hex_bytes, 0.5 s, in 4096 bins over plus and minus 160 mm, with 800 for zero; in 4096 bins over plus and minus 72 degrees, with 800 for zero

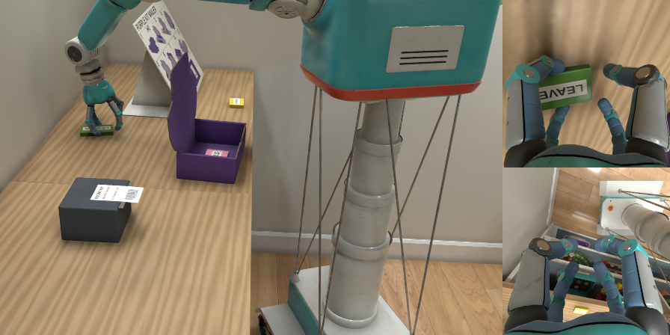R 389 476 1806, 1 100 -1, -44 0 -90, 32, tips 0 -23 123, 22 0 123, 0 22 123, -22 0 123. L -347 613 1434, 25 97 3, 55 -17 82, 63, tips 0 35 122, 41 0 123, 0 -42 123, -31 0 122. Base. Camera 1433, 3 45 89, 100 -6 0

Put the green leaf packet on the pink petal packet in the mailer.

800800800800800800C0B8008008008008008008008008008008008007EB80363A8008008009A080082D80E8308008178007D58187A580080F800800800
